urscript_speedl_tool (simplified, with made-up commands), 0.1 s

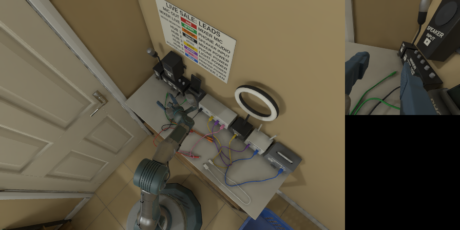R -166 1071 552, -38 33 86, 90 -10 43, 70. Base. Camera 2046, -13 92 37, 99 14 0

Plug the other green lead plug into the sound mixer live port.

speedl(in_tool([0.018, -0.002, 0.010, -0.12, -0.44, 0.13]), a=5)
rq_move(141)
set_base([0.000, 0.000, 0.00])
